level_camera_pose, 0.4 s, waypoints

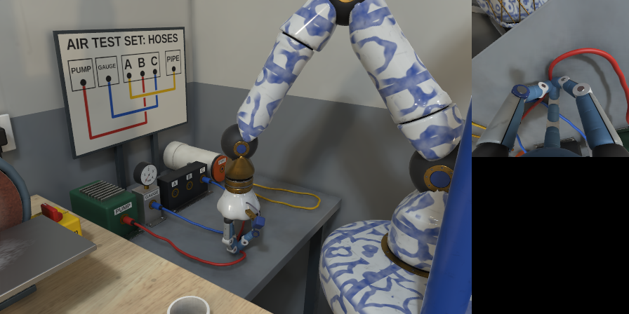R 9 489 720, 0 100 5, -100 0 7, 0, tips 0 -3 145, 10 3 147, 2 6 142. Base. Camera 506, 0 36 93, 100 -1 0
R502622430500600505400500507000t500500500i500500500m500500500 B500500500

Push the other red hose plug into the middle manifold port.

R499622432500600505401501486050t500531474i459478457m527477466
